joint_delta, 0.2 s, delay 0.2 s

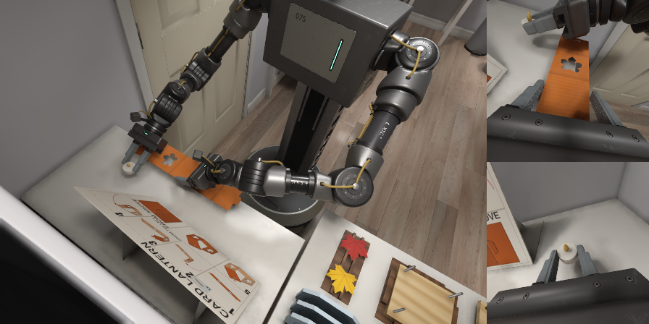R joints 26 24 -25 100 -14 -54 -138, 692 -233 861, 88 11 -47, 13 -99 0, 36. L joints 61 13 -75 78 -42 -2 -124, 571 -108 834, 12 -81 -57, -99 -14 0, 89. Torso joints 692. Base. Camera 875 316 1592, -48 -33 -81, -65 76 7

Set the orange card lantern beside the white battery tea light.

R476505492545487492509496 L486497491480515508479497 B500500500
